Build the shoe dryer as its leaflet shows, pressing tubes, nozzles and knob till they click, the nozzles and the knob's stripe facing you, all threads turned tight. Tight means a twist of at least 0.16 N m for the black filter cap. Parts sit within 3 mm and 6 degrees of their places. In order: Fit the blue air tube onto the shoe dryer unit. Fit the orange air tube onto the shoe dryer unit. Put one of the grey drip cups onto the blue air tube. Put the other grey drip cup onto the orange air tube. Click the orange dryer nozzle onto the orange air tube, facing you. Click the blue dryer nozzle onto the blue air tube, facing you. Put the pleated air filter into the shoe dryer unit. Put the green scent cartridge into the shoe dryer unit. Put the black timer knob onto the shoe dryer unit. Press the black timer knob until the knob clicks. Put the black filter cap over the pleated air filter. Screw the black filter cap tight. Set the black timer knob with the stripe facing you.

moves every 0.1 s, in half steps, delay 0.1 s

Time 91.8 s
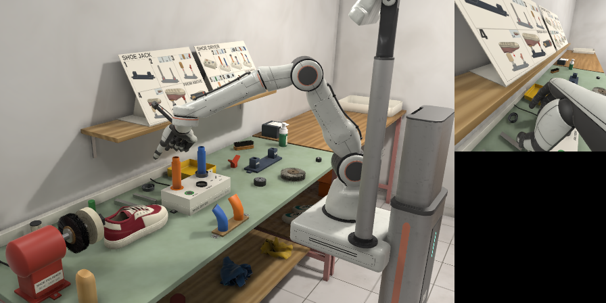C519 R436632640444579525535495593043t521522677i521611678m509562605r486557594l470555585e563549591

R418564472509496509500
R423572489509494509500
R428578501511492509500
R441584518513490509500
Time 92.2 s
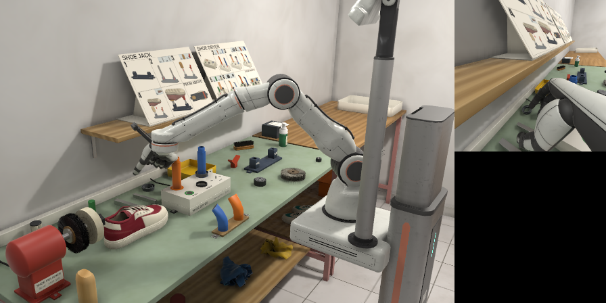C519 R417646635440574530535490593043t521522677i521611678m509562605r486557594l470555585e545563587

R456588535516492505500
R472584556514500501500
R481574575506510498500
R488558585496518498500
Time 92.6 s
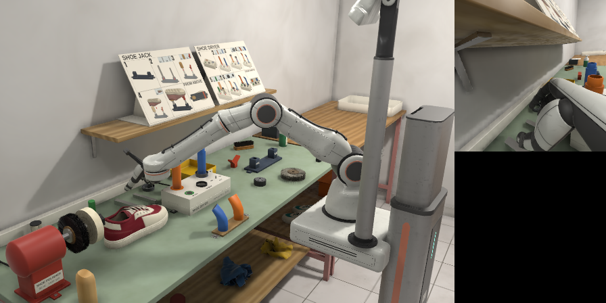C519 R407664644439570537533481592043t521522677i521611678m509562605r486557594l470555585e532579588

R496544590488526497500
R509530575482528501500
R523522552480526505500
R528510528486520507500
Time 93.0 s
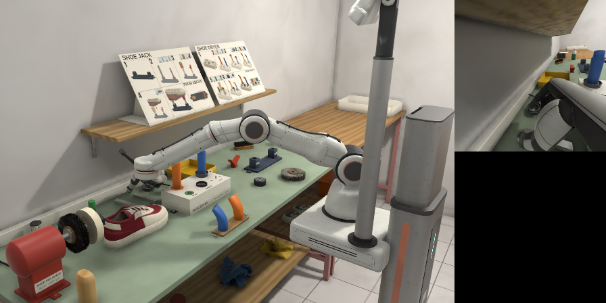C519 R407674661446574540550490586043t521522677i521611678m509562605r486557594l470555585e524594596

R527504512489514507500
R518500505
R508498503
hold
